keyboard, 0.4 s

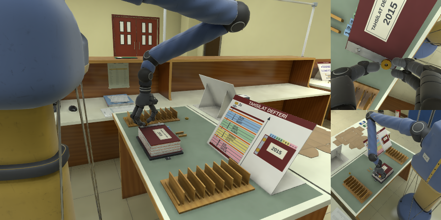R -98 440 1031, -1 100 -1, -70 -1 -71, 27, tips 0 -25 158, 15 24 161, -15 24 160. Base. Camera 1333, 1 33 94, 100 -3 0

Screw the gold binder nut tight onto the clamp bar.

> a2 f1 q42
